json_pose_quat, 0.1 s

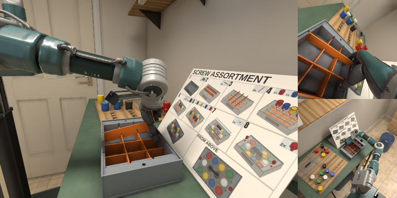R 486 -480 939, 24 1 -97, 20 98 6, 65, tips 15 -12 123, 16 94 127, 6 42 73, -10 40 66, -22 39 60. Base. Camera 285 -881 1162, 42 88 -25, 91 -42 3
{"arm": {"position": [0.486, -0.480, 0.939], "rotation": [0.120, 0.103, 0.987, 0.016], "gripper": 0.065, "thumb": [0.015, -0.012, 0.123], "index": [0.016, 0.094, 0.127], "middle": [0.006, 0.042, 0.073], "ring": [-0.010, 0.040, 0.066], "little": [-0.022, 0.039, 0.060]}, "base": [0.000, 0.000, 0.000]}

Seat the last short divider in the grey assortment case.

{"arm": {"position": [0.487, -0.477, 0.919], "rotation": [0.106, 0.104, 0.989, -0.004], "gripper": 0.068, "thumb": [0.015, -0.012, 0.124], "index": [0.012, 0.100, 0.124], "middle": [0.005, 0.044, 0.077], "ring": [-0.010, 0.040, 0.065], "little": [-0.021, 0.039, 0.059]}}
